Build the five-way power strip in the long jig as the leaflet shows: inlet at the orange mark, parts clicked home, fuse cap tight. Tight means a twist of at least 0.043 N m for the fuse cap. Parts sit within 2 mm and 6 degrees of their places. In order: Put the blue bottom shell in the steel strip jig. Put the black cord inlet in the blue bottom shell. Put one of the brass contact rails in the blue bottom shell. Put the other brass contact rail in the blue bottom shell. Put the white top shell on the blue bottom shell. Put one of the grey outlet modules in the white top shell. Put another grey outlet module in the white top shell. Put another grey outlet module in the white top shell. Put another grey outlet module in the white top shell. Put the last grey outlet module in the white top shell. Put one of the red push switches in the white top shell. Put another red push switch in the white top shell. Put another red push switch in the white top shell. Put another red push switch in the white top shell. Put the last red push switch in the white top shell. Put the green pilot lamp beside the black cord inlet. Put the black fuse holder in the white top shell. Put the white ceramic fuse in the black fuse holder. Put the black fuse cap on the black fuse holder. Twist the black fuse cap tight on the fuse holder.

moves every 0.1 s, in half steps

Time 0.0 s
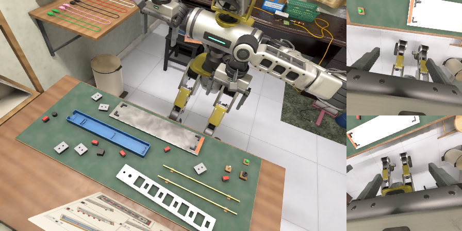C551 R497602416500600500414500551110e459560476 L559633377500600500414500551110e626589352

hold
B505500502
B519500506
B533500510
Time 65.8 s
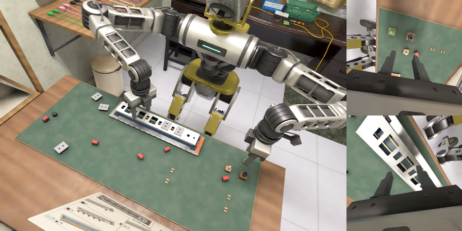C551 R482664380501600500580500561056e437596436 L580652331500600500459500409040e649605350

R402500535502546502500
R400500535502546500500
R400502535500546500500
R402504535500546502500
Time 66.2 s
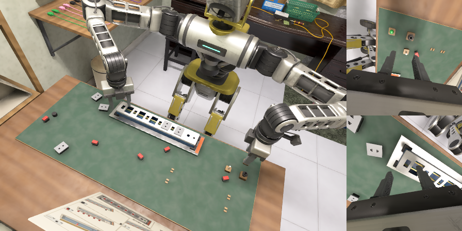C551 R463664387501600500594499534056e433599454 L580652331500600500459500409040e649605350

R409514532500544502500
R419526529500542500500e500508544
R446536519502534500500e500508524 Le498494500
R473536510500524502500
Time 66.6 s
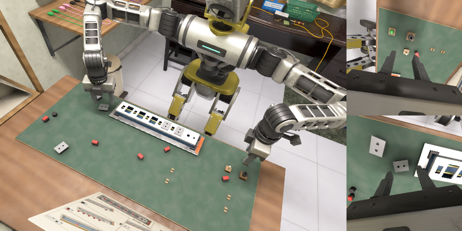C551 R444669394501600500600499501056e432602465 L580652331500600500459500409040e649605350

R492524503500512502500
hold
hold
R500500500
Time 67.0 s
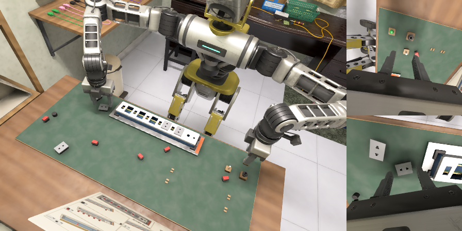C551 R442673395500600500600500493056e432603465 L580652331500600500459500409040e649604350

R500504500
R500516500
R500528500
R500522500
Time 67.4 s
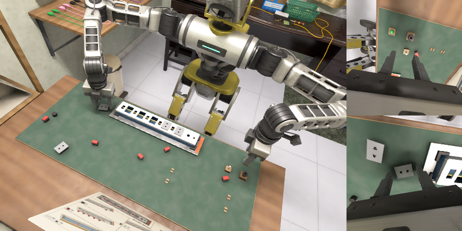C551 R442677395500600500600500493056e432604464 L580652331500600500459500409040e649604350

R500510500500500500460
R500502500500500500460
R500500500500500500460
R500500500500500500490
R500500500500500500490
R500500500500500500490
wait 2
R500496500
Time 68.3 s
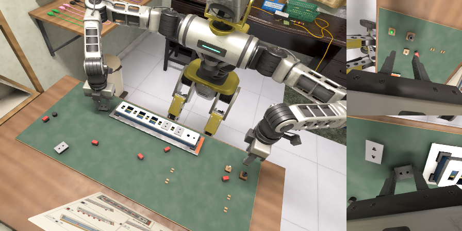C551 R442677395500600500600500493039e432605464 L580652331500600500459500409040e649604350

R502474498500492498500
R510448497500482498500
R535438489500468500500
R562442478500452500500
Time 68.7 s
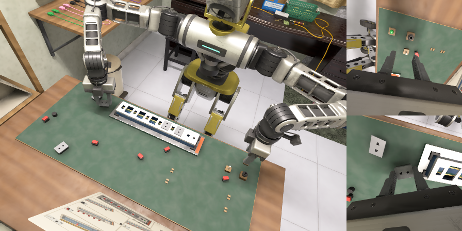C551 R445668394500600500600500507039e432602464 L580652331500600500459500409040e649604350

R583458471500444500500e505472448
R595476468500444500500
R601492467500444500500
R601500467500444500500
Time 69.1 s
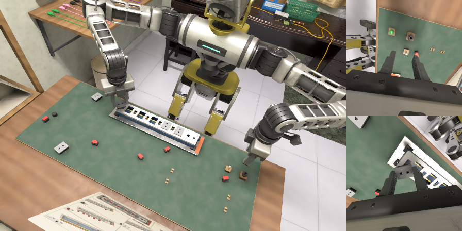C551 R465662387500600500588500548039e433597451 L580652331500600500459500409040e649604350

R602500465500442498500
R602500465500444498500e528484414
R595500466500446500500
R587502470500450500500
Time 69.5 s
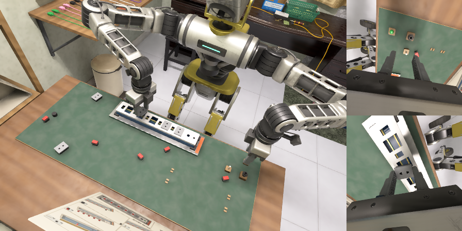C551 R487662379499600500560500580039e439594431 L580652331500600500459500409040e649604350

R564514478500462498500
R539524487498474498500
R516520495498486498500
hold
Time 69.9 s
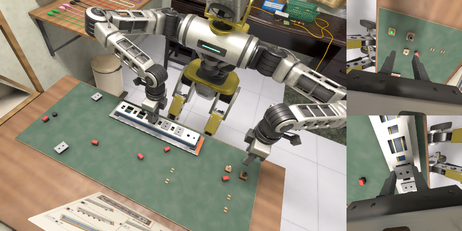C551 R497665376500600500541500591039e444596423 L580652331500600500459500409040e649604350

R500500500500500500500
hold
hold
R498502498
R500506498
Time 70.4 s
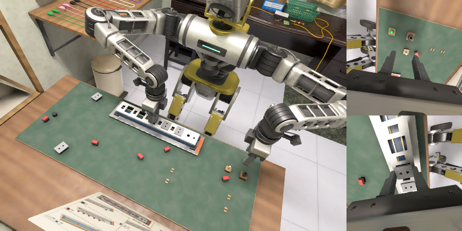C551 R497666376500600500541500591039e444596422 L580652331500600500459500409040e649604350

R500510500
R500512500
hold
hold
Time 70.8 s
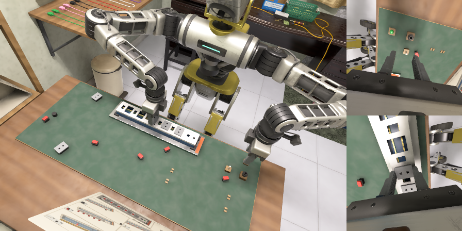C551 R497668376500600500541500591039e444597422 L580652331500600500459500409040e650604350

hold
R500504500
R500510500
R500516500
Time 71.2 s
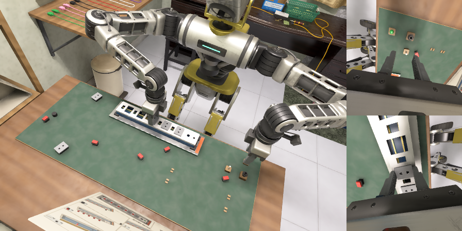C551 R497669376500600500541500591039e444598422 L580652331500600500459500409040e650604350

R500518500
R500522500
R500526500
R500526500
R500524500
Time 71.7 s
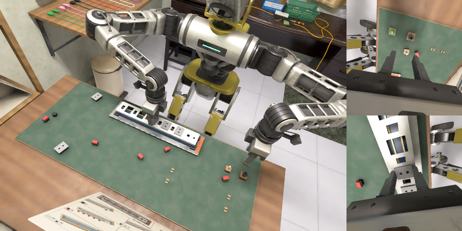C551 R497669376500600499541501591039e444598422 L580652331500600500459499409040e649604350

R500516500
R500506500
R500504500
R500502500
R500500500
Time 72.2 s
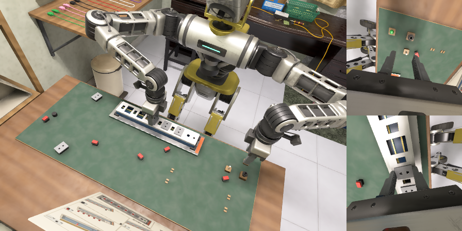C551 R497669376500600500541500591039e444598422 L580652331500600500459500409040e650604350

R500498500
R500496500
R500494500
hold
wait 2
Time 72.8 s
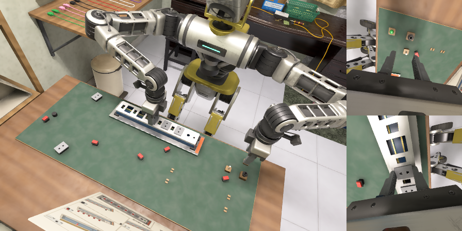C551 R497668376500600500541500591039e444598422 L580652331500600500459500409040e649604350

R500502500
R500506500500500500513
hold
hold
hold
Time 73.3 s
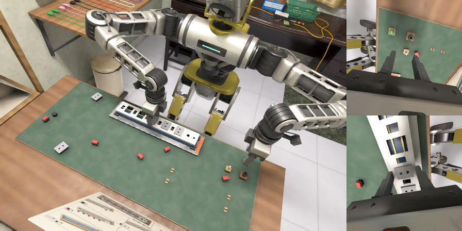C551 R497669376500600500541500591052e444598422 L580652331500600500459500409040e649604350

R498498502
R487482507500502500500
R470468515500504500500
R443476529500506500500e468486563
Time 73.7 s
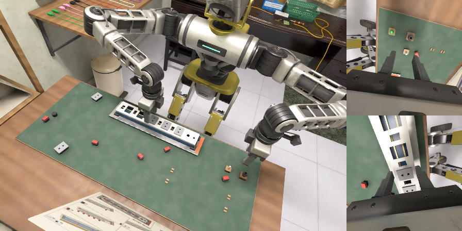C551 R493665378500600500543500590052e442597426 L580652331500600500459500409040e649604350

R418492543500506500500e462496585
R405500548500506500500e463506597
R403502547502506500504
R405500548502508500500
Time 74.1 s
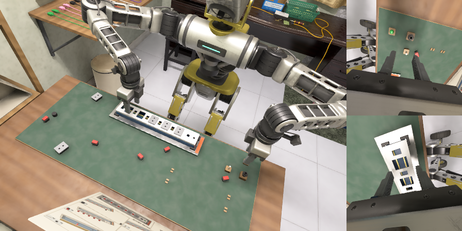C551 R472664389500600500547500588056e434598446 L580652331500600500459500409040e650604350

R405500550500508500500
R405500550500506502500
R405500548500506502500
R405502548502508500500
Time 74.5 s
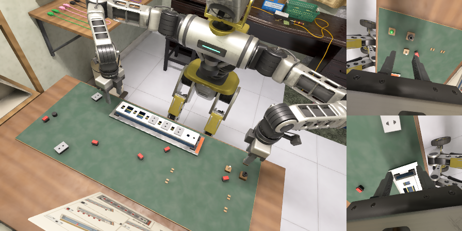C551 R451664399500600500552500586056e432602467 L580652331500600500459500409040e650604350

R407504548502508500500
R412514544500506500500
R422524539500506502500
R447536527500506502500
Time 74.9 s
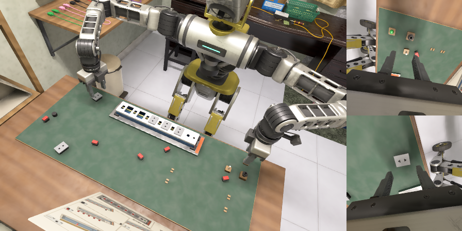C551 R435667408500600500556500583056e434606480 L580652331500600500459500409040e650604350

R473538514
R489524505
hold
hold
hold
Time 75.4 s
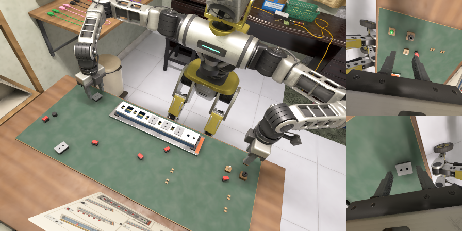C551 R431673410500600500557500582056e434608481 L580652331500600500459500409040e649604350

hold
R500516498500502500500e501496494
R500530500e499496492
R500524500
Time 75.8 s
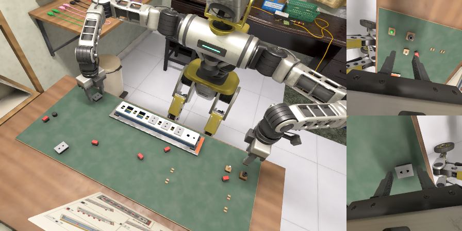C551 R431677410500600500557500582056e434607480 L580652331500600500459500409040e649604350

R500510500
R500502500
hold
R500500500500500500460
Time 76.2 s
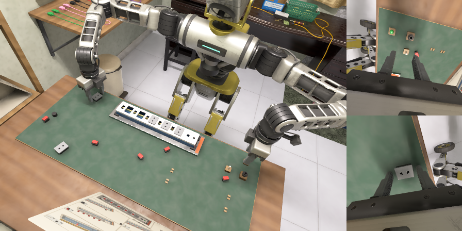C551 R431677410500600500557500582055e434607480 L580652331500600500459500409040e649604350

R500500500500500500460
R500500500500500500460
hold
R502496500
R504474498500498500500
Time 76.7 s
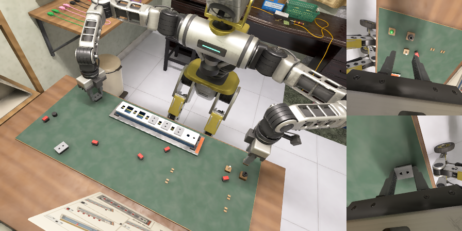C551 R431677410500600500557500582039e434607480 L580652331500600500459500409040e649604350

R513450493500496500500
R536440481502492500500
R559444467502490500500
R576460457500490500500
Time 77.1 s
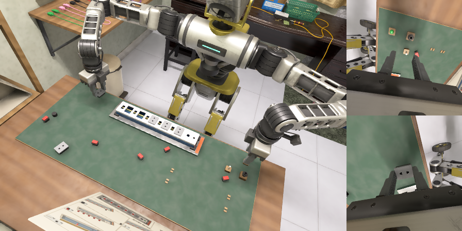C551 R438665406499600500553500585039e433605477 L580652331500600500459500409040e649604350

R585476453500490498500
R589488452500490498500e494476429
R589496450500490500500e499472420
R585498451500490500500
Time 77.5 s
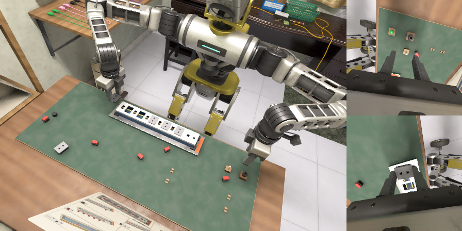C551 R457662395499600500546500589039e432599462 L580652331500600500459500409040e649604350

R578504459500490498500
R557516471498492498500
R534524481498496500500
R515518491
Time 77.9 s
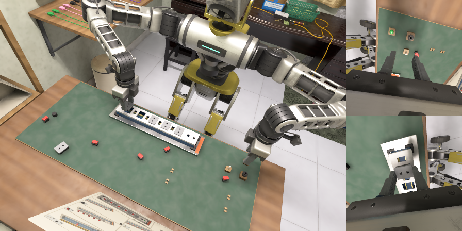C551 R470665388500600500541500591039e433598449 L580652331500600500459500409040e649604350

hold
hold
hold
R498502500
R498506500
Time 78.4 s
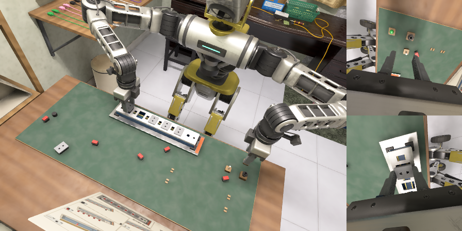C551 R471666388500600500541500591039e434599448 L580652331500600500459500409040e649604350

R498510500
R500510500
R500506500
hold
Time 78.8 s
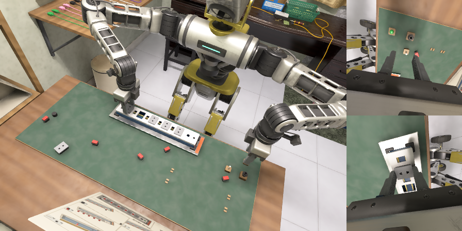C551 R471667388500600500541500591039e433600448 L580652331500600500459500409040e649604350

hold
R500506500
R500512500
R500514500
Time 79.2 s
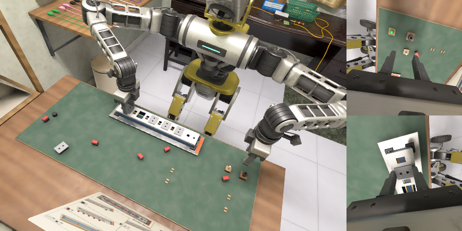C551 R471669388500600500541500591039e433600448 L580652331500600500459500409040e649604350

R500516500
R500522500
R500526500
hold
hold
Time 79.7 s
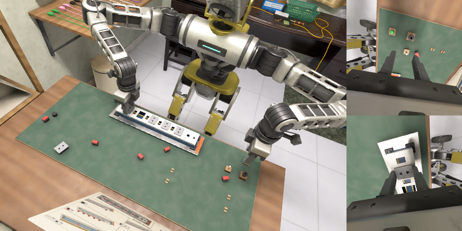C551 R471669388500600500541500591039e433600448 L580652331500600500459499409040e649604350

R500516500
R500506500
R500502500
R500500500
hold
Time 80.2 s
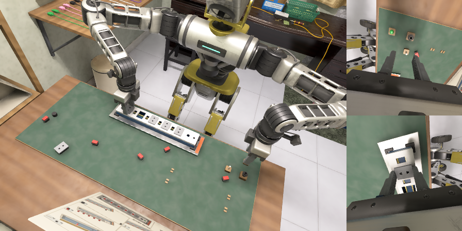C551 R471669388500600500541500591039e433600448 L580652331500600500459500409040e650604350

R500498500
R500496500
R500494500
hold
hold
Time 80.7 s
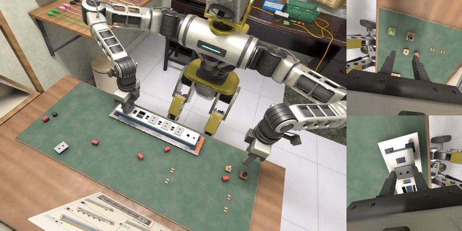C551 R471669388499600500541500591039e433600448 L580652331500600500459500409040e649604350

hold
R500502500
R500504500500500498513
R500504500
hold
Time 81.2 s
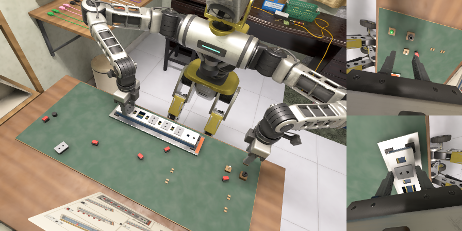C551 R471669388500600500541500591052e433600448 L580652331500600500459500409040e649604350

hold
R500498500
R500482500
R500462500e502480504
R500452500e501474508
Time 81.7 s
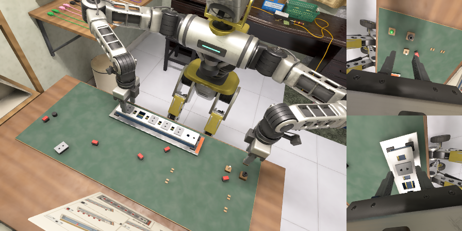C551 R471663388500600500541500591052e434599448 L580652331500600500459500409040e649604350

R500456500
R500474500
R500490500
hold
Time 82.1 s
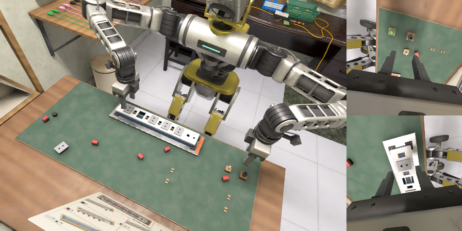C551 R471659388500600500541500591052e434596449 L580652331500600500459500409040e649604350

hold
B500500501
B500500511
B500500528
B500500544
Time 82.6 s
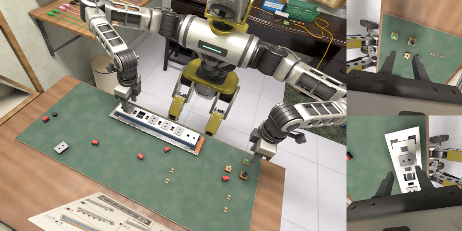C551 R474659383500600500536500593052e434596444 L586652332500600500464500407040e653604353

R502500498 L502500500 B500500551
B500500547
B500500533
B500500515
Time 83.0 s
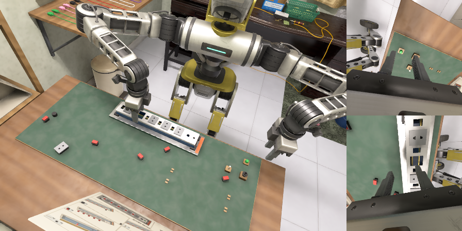C551 R483659372500600501524499597052e435596427 L601652336500600500476500403040e665604367

R498500502 L498500500
hold
hold
R500500500
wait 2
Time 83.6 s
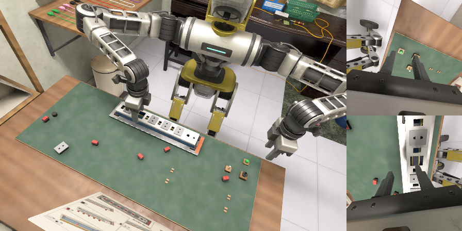C551 R482659373500600500525500597052e435596427 L600652336500600500476500403040e665604367

R479488490500504500504
R454478480500508500500
R428484469500512500500
R409496460500514500500
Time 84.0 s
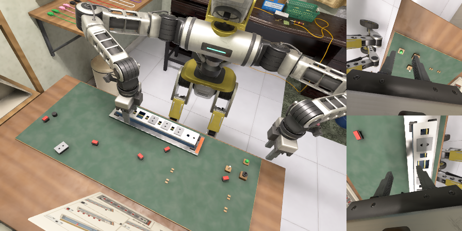C551 R476656370500600500528500596056e434596429 L600652336500600500476500403040e665604367

R399500457500516500500
R399500457500516500500
R401500457500514502500
R402502455500514502500
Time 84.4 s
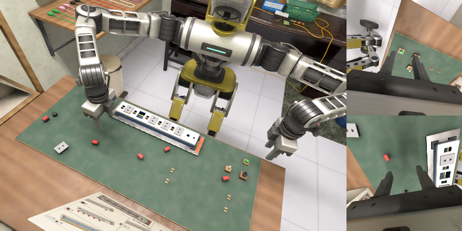C551 R454655360501600501540499592056e434598429 L600652336500600500476500403040e665604367

R400504455500514502500e510498473
R400508455498516502500
R402516455498516502500
R407530457500514502500
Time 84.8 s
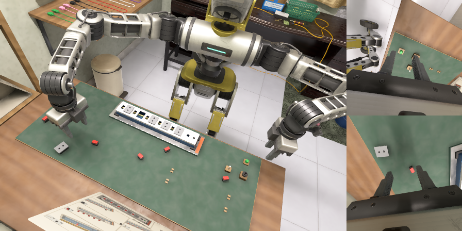C551 R429658350501600501551499586056e437599421 L600652336500600500476500403040e665604367

R421548463500514502500
R437560468498514502500
R462560480498510502500
R483550490498506502500
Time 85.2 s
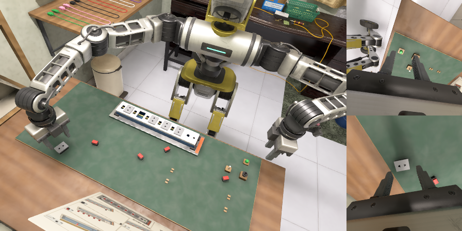C551 R415669344501600501559499580056e443606410 L600652336500600500476500403040e665604367

R494528495500504502500
hold
hold
hold
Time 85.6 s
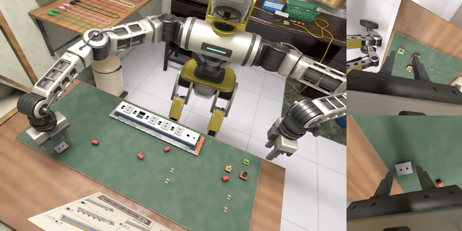C551 R414673343500600501561500579056e444608408 L600652336500600500476500403040e665604367

R500518500
R500532500498500500500
R500526500
hold
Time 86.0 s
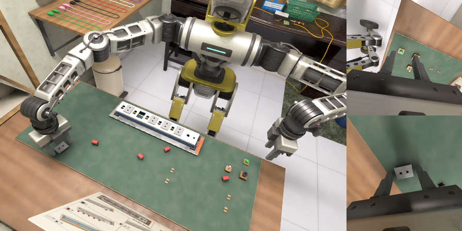C551 R414677343500600500561500579056e443610408 L600652336500600500476500403040e665604367

hold
R500500498500500500460
R500500498500500500460
R500500500500500500460
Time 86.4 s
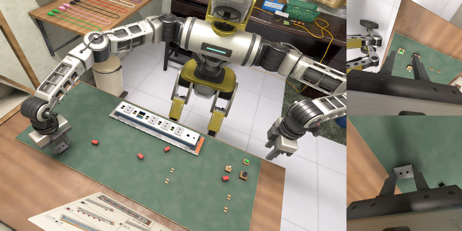C551 R414677343500600500561500579039e444611408 L600652336500600500476500403040e665604367

R500500500500500500490
R500496500500500500490
R504474502500498500490
R511450507
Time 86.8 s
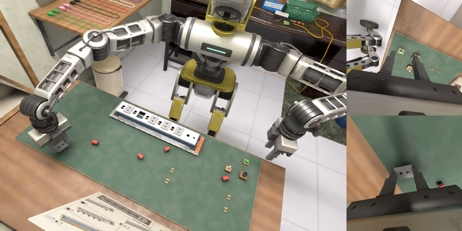C551 R415673343500600499560501580039e443609409 L600652336500600500476500403040e665604367

R536440521500496500500
R561444536502492500500
R576458545502492498500
R584474548500492498500e476474560
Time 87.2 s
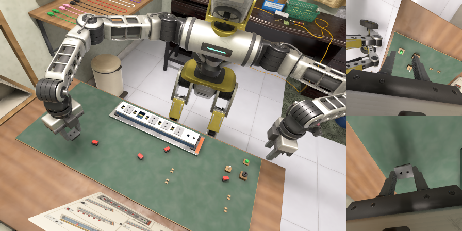C551 R429663351499600500556501583039e437602421 L600652336500600500476500403040e665604367

R590488550500492498500
R592496550502492498500
R592500550502492498500
R590500550500492498500
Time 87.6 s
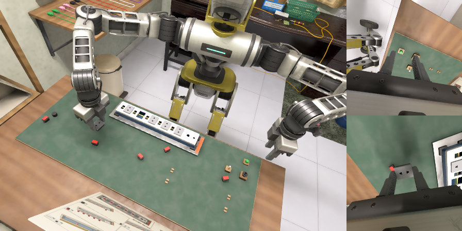C551 R449662362500600499551501586039e433599431 L600652336500600500476500403040e665605367

R590500550500492498500
R592502550502492498500
R592502550502492500500
R590500550500492500500
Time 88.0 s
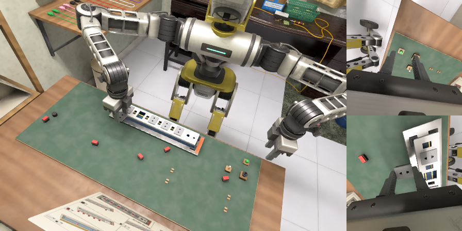C551 R468662373499600500545501589039e432600435 L600652336500600500476500403040e665604367

R586500548500492498500
R578504543502494498500e506490482
R557516531502496498500
R535524517500496498500
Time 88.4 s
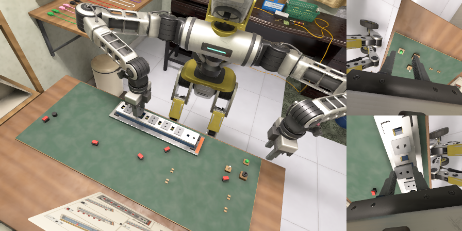C551 R483664381500600500542500591039e433598433 L600652336500600500476500403040e665604367

R515520507
hold
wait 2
R500502500
R500506500
